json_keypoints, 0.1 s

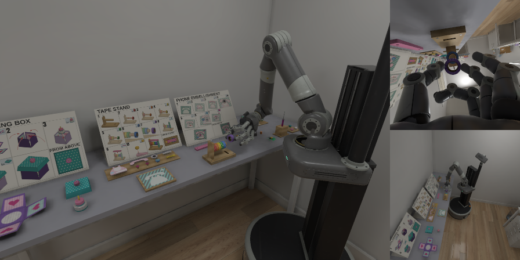R 411 -86 98, 57 72 -39, -71 67 21, 37, tips 0 -37 180, 30 47 178, 0 23 179, -30 -25 119. Base. Camera 370 975 583, 22 -89 -39, -97 -23 -1
{"arm": {"points": [342.2, -172.6, 144.8, 431.1, -105.1, 92.2, 390.7, -66.6, 104.3], "thumb": [0.0, -37.1, 179.6], "index": [30.3, 46.7, 178.1], "middle": [0.0, 23.4, 178.9], "ring": [-30.3, -25.4, 119.3]}, "base": [0.0, 0.0, 0.000]}

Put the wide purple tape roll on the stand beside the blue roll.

{"arm": {"points": [350.1, -160.3, 120.4, 434.1, -85.8, 73.2, 404.7, -57.6, 84.1], "thumb": [0.0, -33.9, 179.1], "index": [30.3, 46.8, 178.2], "middle": [0.0, 18.9, 177.7], "ring": [-30.3, -25.4, 119.8]}}
